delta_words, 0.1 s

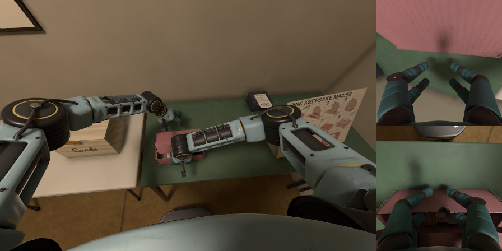R -29 653 255, -2 98 17, -99 0 -12, 22, tips 19 -19 131, 19 19 131, -19 20 132, -19 -20 131. L -75 593 433, 32 92 24, -94 33 -3, 39, tips 19 28 131, 19 -28 131, -19 -28 131, -19 28 131. Base. Head -8 55. Camera 703, 0 82 57, 100 0 0

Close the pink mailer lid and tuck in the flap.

R down 1 tipaway 0t500500500m500498500r500500501 L left 9 up 23 near 33 tipaway 0 open 1t500501499i500500500m500499500r500500500 B500500500 E500500
